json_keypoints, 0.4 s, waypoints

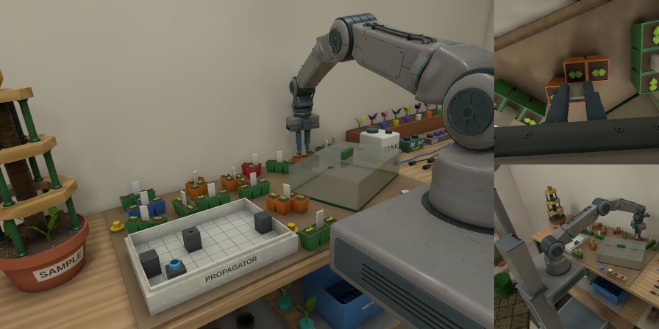R 725 -187 858, 1 -1 -100, -28 -96 1, 19. Camera -148 527 1206, 83 -45 -34, -50 -86 -7
{"arm": {"points": [724.2, -184.9, 978.0, 730.3, -168.0, 857.8, 719.5, -205.2, 858.2]}}

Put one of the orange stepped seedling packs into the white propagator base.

{"arm": {"points": [718.0, -174.7, 1016.7, 724.0, -159.0, 896.5, 713.7, -194.5, 897.0]}}
